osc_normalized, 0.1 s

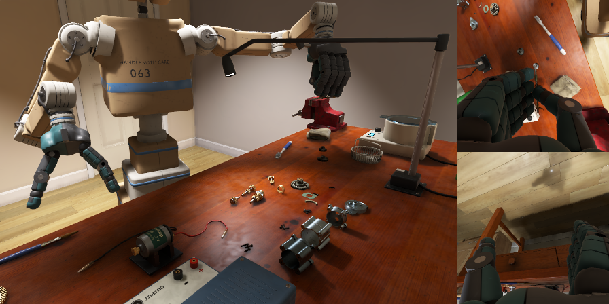R 446 -320 740, 44 0 -90, 0 100 0, 156, tips 0 -96 181, 43 93 184, 14 93 184, -14 93 184, -43 93 184. L 518 490 962, 31 -14 -94, -94 7 -33, 0, tips 0 12 180, 43 -8 183, 14 -8 183, -14 -8 183, -43 -8 183. Camera 1247 -300 1094, -83 46 -33, 48 87 0

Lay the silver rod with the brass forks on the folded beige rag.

[0.000, 0.000, 0.000, 0.000, 0.000, 0.000, -1.00, 0.000, 0.000, 0.000, 0.000, 0.000, 0.000, 0.000, 0.000, 0.000, 0.000, 0.000, 0.000, 0.000, 0.000, 0.000, -0.061, 0.061, -0.105, 0.003, 0.037, 0.007, 1.00, 0.000, 0.000, 0.000, 0.000, 0.000, 0.000, 0.000, 0.000, 0.000, 0.000, 0.000, 0.000, 0.000, 0.000, 0.000]
